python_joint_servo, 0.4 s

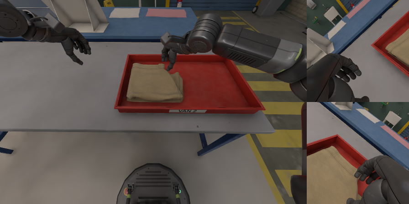R joints 104 37 -86 102 64 -62 59, 584 -60 153, 10 19 -98, 95 27 14, 46, tips 15 18 124, 21 78 125, 4 79 125, -12 78 122, -28 80 109. L joints 111 65 -82 108 76 -69 36, 552 281 210, 14 -4 -99, -97 18 -14, 45, tips 15 -17 124, 21 -77 126, 4 -78 126, -13 -79 122, -28 -80 109. Torso joints 191. Base. Head 0 46. Camera 148 2 463, 58 0 -82, 0 -100 0
right.servo_j([1.817, 0.646, -1.493, 1.780, 1.120, -1.083, 1.023])
right.gripper.move(0.046)
right.move_thumb(0.015, 0.018, 0.124)
right.move_index(0.021, 0.078, 0.125)
right.move_middle(0.004, 0.079, 0.125)
right.move_ring(-0.012, 0.078, 0.122)
right.move_little(-0.028, 0.080, 0.109)
left.servo_j([1.938, 1.131, -1.426, 1.884, 1.331, -1.200, 0.628])
left.gripper.move(0.045)
left.move_thumb(0.015, -0.017, 0.124)
left.move_index(0.021, -0.077, 0.126)
left.move_middle(0.004, -0.078, 0.126)
left.move_ring(-0.013, -0.079, 0.122)
left.move_little(-0.028, -0.080, 0.109)
torso.move(0.191)
base.move(0.000, 0.000, 0.000)
head.move(-0.001, 0.800)

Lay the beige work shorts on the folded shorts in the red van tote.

right.servo_j([1.838, 0.727, -1.490, 1.957, 1.160, -1.222, 1.144])
right.gripper.move(0.037)
right.move_thumb(0.015, 0.021, 0.124)
right.move_index(0.021, 0.072, 0.125)
right.move_middle(0.004, 0.074, 0.125)
right.move_ring(-0.012, 0.073, 0.122)
right.move_little(-0.027, 0.074, 0.109)
left.servo_j([1.924, 0.987, -1.475, 2.017, 1.276, -1.272, 0.936])
left.gripper.move(0.037)
left.move_thumb(0.015, -0.025, 0.123)
left.move_index(0.021, -0.072, 0.125)
left.move_middle(0.004, -0.074, 0.125)
left.move_ring(-0.013, -0.073, 0.122)
left.move_little(-0.028, -0.075, 0.109)
